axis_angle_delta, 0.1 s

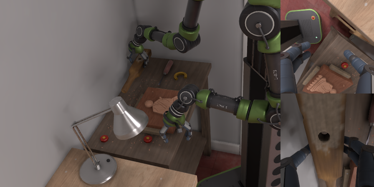R 298 -684 92, 1 0 -100, -80 60 0, 57, tips 0 -38 145, 12 36 147, -12 36 147. L 336 27 160, -1 -1 -100, 99 -17 -1, 75, tips 0 47 145, 12 -45 147, -12 -45 146. Base. Camera 631 1034 1275, -14 -77 -63, -94 30 -16

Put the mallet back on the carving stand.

right position: 0.0 0.0 -0.1; rotation: 0.86 -0.50 0.11 0.1; gripper: 4.2; thumb: 0.0 2.9 -0.8; index: 0.0 -2.4 -0.5; middle: 0.0 -2.4 -0.7
left position: 0.0 0.0 0.0; gripper: 7.4; thumb: 0.0 0.0 0.0; index: 0.0 0.0 0.0; middle: 0.0 -0.1 -0.1
base: 0.0 0.0 0.0
